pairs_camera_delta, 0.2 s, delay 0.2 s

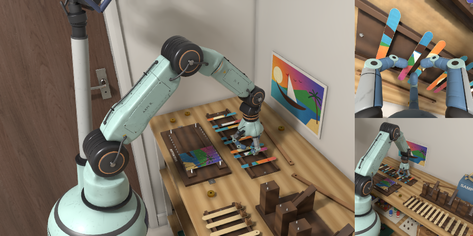R 291 125 1397, 10 84 54, -28 -50 82, 30, tips 0 -22 133, 20 12 133, -20 12 133. Base. Camera 1691, -10 -84 -54

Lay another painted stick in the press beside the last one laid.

position x=+1 y=+10 z=+8 rotation rx=-0.1 ry=-0.4 rz=-0.3 thumb thumb_x=+0 thumb_y=+0 thumb_z=-1 index index_x=+1 index_y=+0 index_z=+0 middle middle_x=+0 middle_y=+1 middle_z=+0 | base forward=+0 left=+0 turn_left=+0.0
